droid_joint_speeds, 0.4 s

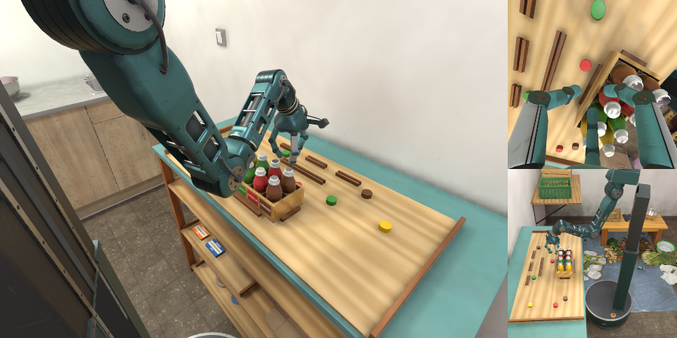R joints -36 19 104 -14 -86 -161, 457 253 144, 0 0 -100, -97 -23 1, 40, tips 0 -29 152, 25 14 152, -24 14 152. Torso joints 837. Base. Camera 102 -350 577, 30 77 -57, 92 -39 -4

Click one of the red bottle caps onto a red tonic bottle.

[0.16, -0.04, -0.71, 0.14, 0.78, -0.06, 0.73, 0.000, 0.000, 0.000, 0.000, 0.000, 0.000, 0.000, 0.000, 0.000, 0.000, 0.000, 0.000, 0.000]
